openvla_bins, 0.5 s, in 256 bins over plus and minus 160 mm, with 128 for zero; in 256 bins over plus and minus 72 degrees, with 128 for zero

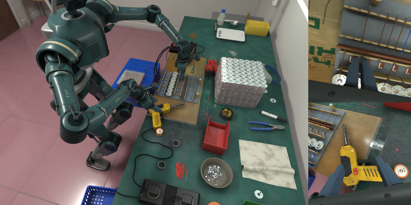R 15 14 1033, 59 39 71, 31 70 -64, 62. L 176 -162 1299, 6 69 72, -26 71 -66, 6. Base. Camera 868, 1 -68 -73

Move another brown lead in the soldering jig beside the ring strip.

128 128 128 128 128 128 145 140 121 117 129 127 129 19 128 128 128
